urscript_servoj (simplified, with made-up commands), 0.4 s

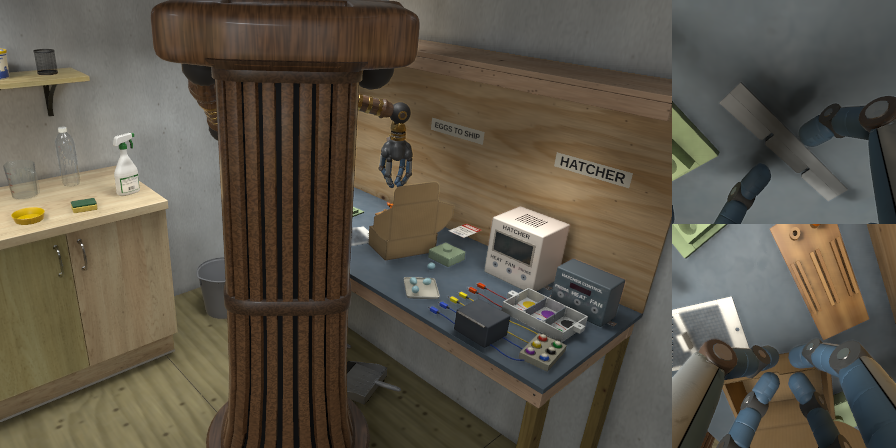R joints -34 76 112 112 -68 -75 44, 547 -418 1051, 0 0 -100, -60 -80 0, 22, tips 0 -21 179, 21 0 179, 0 21 179, -20 0 179. L joints 6 51 -88 61 54 -74 23, 666 -79 878, 0 1 -100, -81 59 1, 45, tips 0 32 163, 145 0 158, 0 -32 163, -146 0 158. Torso joints 602. Base. Camera -1605 -21 1858, 91 -7 -42, -6 -100 3
right: servoj([-0.6016, 1.3257, 1.9624, 1.9551, -1.1821, -1.3141, 0.7633])
right: rq_move(227)
right: set_thumb([0.000, -0.021, 0.179])
right: set_index([0.021, 0.000, 0.179])
right: set_middle([0.000, 0.021, 0.179])
right: set_ring([-0.020, 0.000, 0.179])
left: servoj([0.1072, 0.8953, -1.5316, 1.0641, 0.9425, -1.2944, 0.4095])
left: rq_move(196)
left: set_thumb([0.000, 0.032, 0.163])
left: set_index([0.145, 0.000, 0.158])
left: set_middle([0.000, -0.032, 0.163])
left: set_ring([-0.146, 0.000, 0.158])
set_torso([0.602])
set_base([0.000, 0.000, 0.0000])

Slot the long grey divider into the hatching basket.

right: set_ring([-0.021, 0.000, 0.179])
left: servoj([0.0978, 0.9149, -1.5422, 1.0100, 0.9760, -1.2633, 0.3522])
left: rq_move(198)
left: set_thumb([0.000, 0.031, 0.163])
left: set_index([0.146, 0.000, 0.157])
left: set_ring([-0.146, 0.000, 0.157])
set_base([0.000, 0.000, 0.0001])
